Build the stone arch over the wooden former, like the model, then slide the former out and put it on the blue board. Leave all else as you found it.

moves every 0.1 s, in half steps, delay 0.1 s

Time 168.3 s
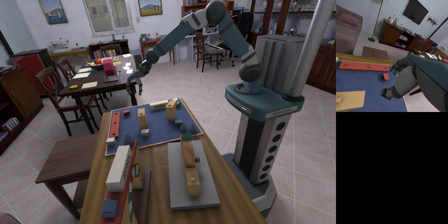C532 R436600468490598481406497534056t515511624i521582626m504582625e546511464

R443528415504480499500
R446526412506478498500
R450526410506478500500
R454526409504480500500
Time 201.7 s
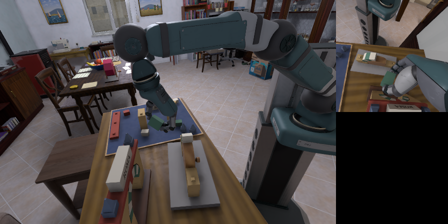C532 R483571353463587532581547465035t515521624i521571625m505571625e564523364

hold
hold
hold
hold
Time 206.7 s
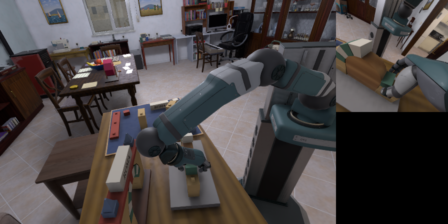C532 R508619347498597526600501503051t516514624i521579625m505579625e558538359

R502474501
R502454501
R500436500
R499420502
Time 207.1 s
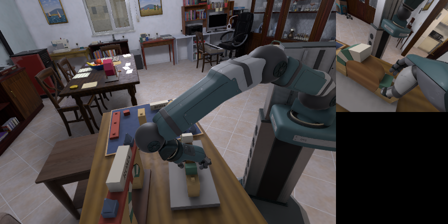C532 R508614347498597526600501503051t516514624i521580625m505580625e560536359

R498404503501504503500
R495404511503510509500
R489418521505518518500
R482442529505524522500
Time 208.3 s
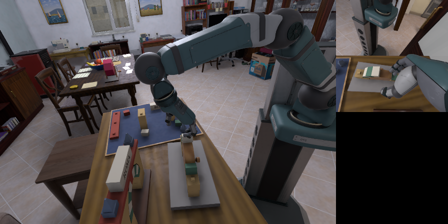C532 R498585362477589539584539461051t516514624i521580625m505580625e571517371

R482510531499530523500
R483512530499528523500
R484512532499530523500
R484514532499530521500
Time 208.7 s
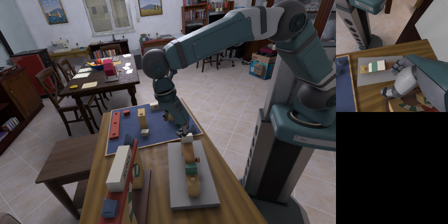C532 R494588370470584546562553443051t516514624i521580625m505580625e575512376

R482512531499530521500
R485512531498530522500
R485512531498530522500
R487512532496530521500
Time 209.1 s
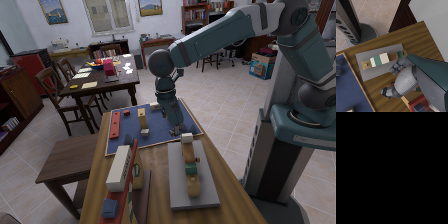C532 R490590377469579552538561430051t516514624i521580625m505580625e578510379

R485514531496530521500
R487514532495530523500
R487514532495530523500
R488512533493530522500
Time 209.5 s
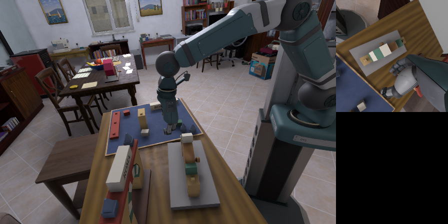C532 R487593384469576557511562422051t516514624i521580625m505580625e581507382

R488512533493530522500
R488512533493528522500
R489512531493526522500
R490512527493524519500
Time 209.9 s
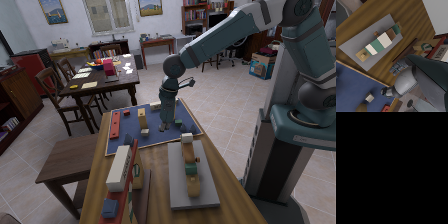C532 R484596392470574560483557420051t516514624i521580625m505580625e584505385

R491510525492522516500
R493508522493518515500
R494506520494516513500
R496504517495514511500
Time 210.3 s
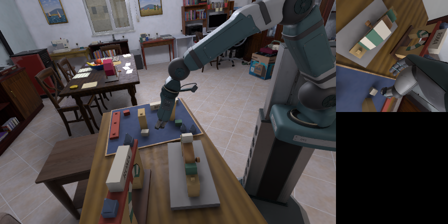C532 R483598396470574561466551421051t516514624i521580625m505580625e585505386

R499504513496510509500
R499504509498506506500
hold
hold
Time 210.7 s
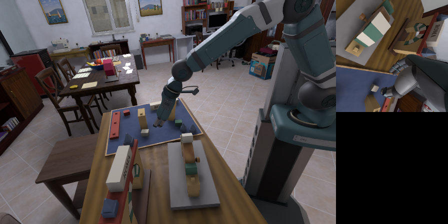C532 R482599399470574561456546423051t516514624i521580625m505580625e585504387

R500500500500500500500
hold
B498500500
B491500500
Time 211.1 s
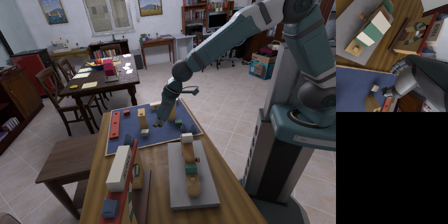C532 R482599400470574561456546423051t516514624i521580625m505580625e585504387

B481500500
B471500499
B462500498
B454500498
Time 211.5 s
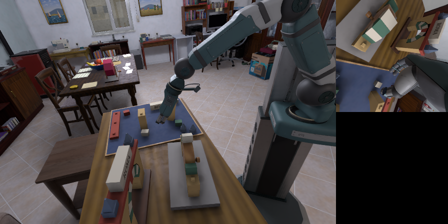C532 R486599410470574561456546423051t516514624i521580625m505580625e589504398

B447500499
B441500500
B436500501
B433500501
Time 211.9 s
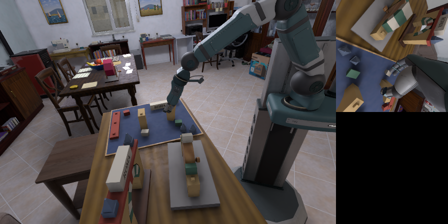C532 R493599430470574561456546423051t516514624i521580625m505580625e595504415

B432500501
B433500502
B434500502
B437500502
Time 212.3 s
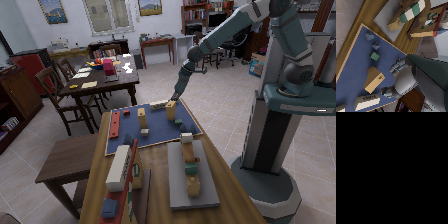C532 R503599457470574560456546422051t516514624i521580625m505580625e605504443

B441500502
B447500502
B454500501
B462500501
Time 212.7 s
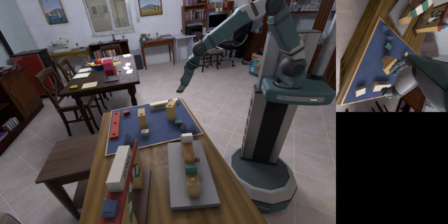C532 R511599480469574560457546422051t516514624i521580625m505580625e614504467

B471500501
B481500501
B491500500
hold
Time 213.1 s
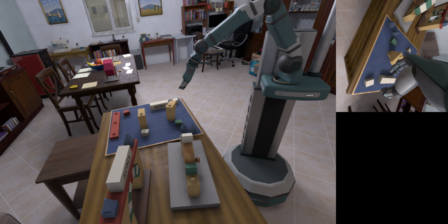C532 R514599491469574560457546422051t516514624i521580625m505580625e618504480

hold
hold
hold
R494508506498506503500i500499500 B500500500
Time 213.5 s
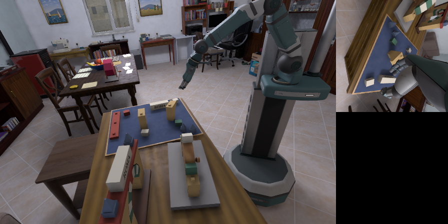C532 R514599491469574560457546422051t516514624i521580625m505580625e618504480

R488516511496510509500
R484524521494514513500
R481528526492518516500
R477532528491522518500
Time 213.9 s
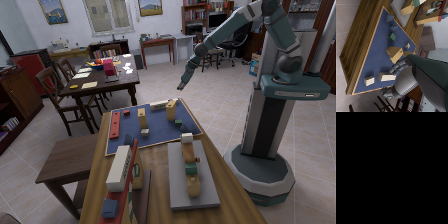C532 R511604495469574560445538426051t516514624i521579625m505580625e615506481

R475536531489524519500
R473538533488524521500
R475538534487522523500
R478536533488520521500
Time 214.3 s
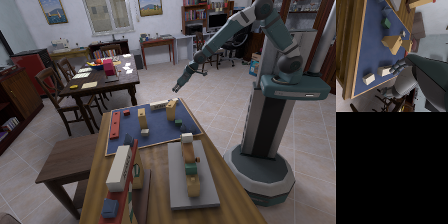C532 R505612502468574559428521434051t516514624i521579625m505580625e610510484

R480534530489518519500
R482534527489516519500
R486536524491514518500
R489538519491512513500
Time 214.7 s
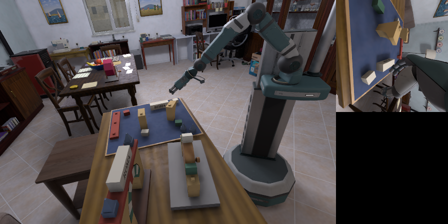C532 R501619507466575557419507442051t516514624i521579625m505580625e605514487

R492540516493508510500
R495538511497504505500
R498530503499502502500
R500516500
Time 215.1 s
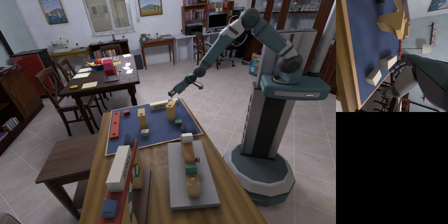C532 R500627510465575556415500447051t516514624i521579625m505580625e600519489

hold
hold
R500518500502498501500
R500536500503498502500
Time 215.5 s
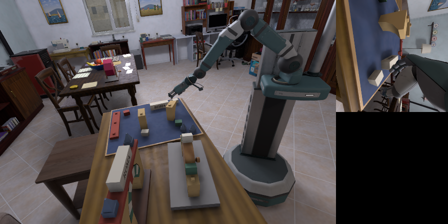C532 R500628510464575556415500447051t516514624i521579625m505580625e599521489

R500542500
R502536501
R503530499
R501524498
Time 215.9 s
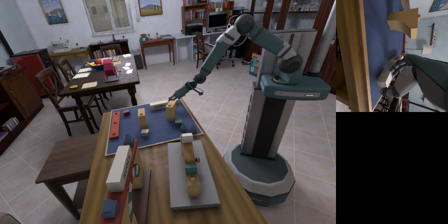C532 R500638510464574557416500446051t516514624i521579625m505580625e595526490

hold
R500502500
R500500500
hold
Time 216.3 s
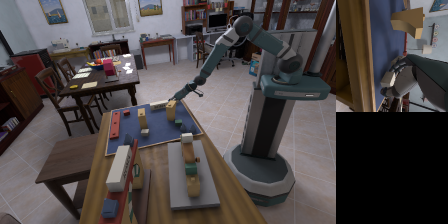C532 R500639510463574557416500446051t516514624i521579625m505580625e594527490

Rt500505500i500495500m500496500
hold
Ri500495500m500496500
Rt499504500i500495500m500496500
Rt499504500i500495500m500496500
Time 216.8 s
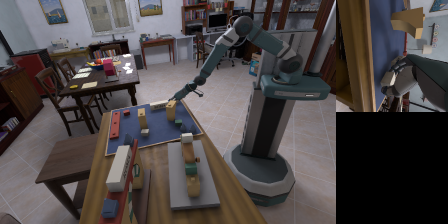C532 R500639510463574557416500446042t516518624i521574626m505576625e594527490

Rt500504500i500495500m500496500
Rt500499500i500499500m499496501
Rm499496501
Rt500504499i500496499m499500500
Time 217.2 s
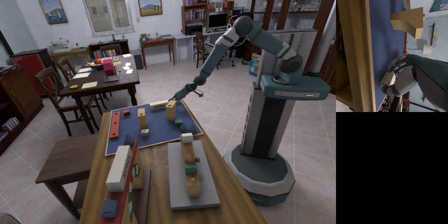C532 R500639510463574557416500446038t515518625i521572626m504572626e594527490

Rt501512498i500493498m500500499
Rt501517497i500490498m501498498
Rt501516497
R500498500i499490498m500496499
